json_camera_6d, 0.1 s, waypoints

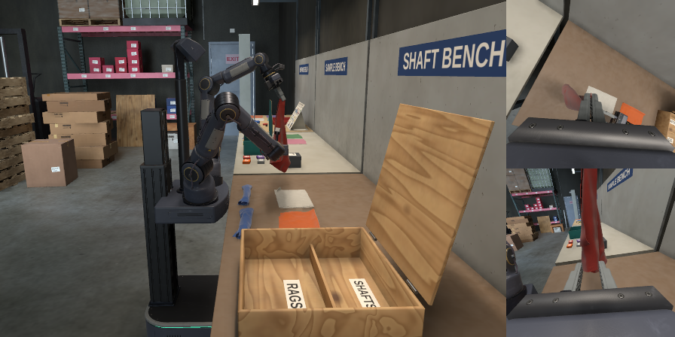R 113 -93 1898, 9 -9 99, 100 1 -9, 30. L 149 -352 2000, 50 87 8, 30 -8 -95, 2. Base. Camera 1374, -1 -97 -23
{"right": {"position": [0.113, -0.093, 1.898], "rotation": [0.006, -0.996, -0.091, 0.995, 0.014, -0.094], "gripper": 0.030}, "left": {"position": [0.149, -0.352, 2.000], "rotation": [0.816, -0.495, 0.298, 0.297, -0.083, -0.951], "gripper": 0.002}, "base": [0.000, 0.000, 0.000]}

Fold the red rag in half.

{"right": {"position": [0.112, -0.099, 1.900], "rotation": [0.007, -0.996, -0.091, 0.995, 0.016, -0.098], "gripper": 0.030}, "left": {"position": [0.151, -0.353, 2.002], "rotation": [0.873, -0.465, 0.150, 0.133, -0.070, -0.989], "gripper": 0.000}, "base": [0.000, 0.001, -0.001]}
